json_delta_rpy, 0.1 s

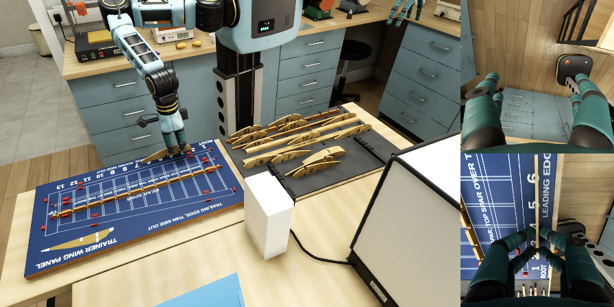R 248 -488 910, 0 0 -100, -98 19 0, 3, tips 19 -10 131, 19 10 131, -19 10 131, -19 -10 131. L 303 506 1111, 0 0 -100, 0 -100 0, 112, tips 19 66 131, 19 -66 131, -19 -66 131, -19 66 131. Base. Camera 931 -715 1482, -64 40 -66, 55 83 -3

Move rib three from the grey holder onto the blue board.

{"right": {"grip": 0.09}}
